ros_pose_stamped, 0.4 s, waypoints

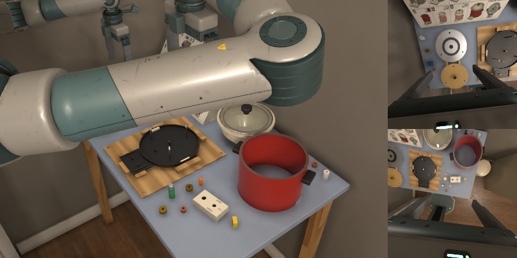R 497 -158 489, 0 0 -100, 0 -100 0, 128. L 582 427 229, 0 0 -100, 0 -100 0, 128. Base. Camera 52 -777 961, 45 62 -64, 80 -60 -2
right_pose: {position: {x: 0.4968, y: -0.1584, z: 0.4888}, orientation: {x: 1.000, y: 0.000, z: -0.001, w: 0.001}}
right_gripper: {position: 0.1280}
left_pose: {position: {x: 0.5825, y: 0.4267, z: 0.2293}, orientation: {x: 1.000, y: 0.000, z: -0.001, w: 0.001}}
left_gripper: {position: 0.1280}
base: {forward: 0.0000, left: 0.0000, turn_left: 0.000}

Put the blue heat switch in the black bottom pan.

right_pose: {position: {x: 0.4975, y: -0.1588, z: 0.4885}, orientation: {x: 1.000, y: -0.001, z: -0.001, w: 0.001}}
left_pose: {position: {x: 0.5827, y: 0.4131, z: 0.2295}, orientation: {x: 1.000, y: -0.019, z: -0.002, w: 0.001}}
base: {forward: 0.0120, left: -0.0059, turn_left: 0.026}
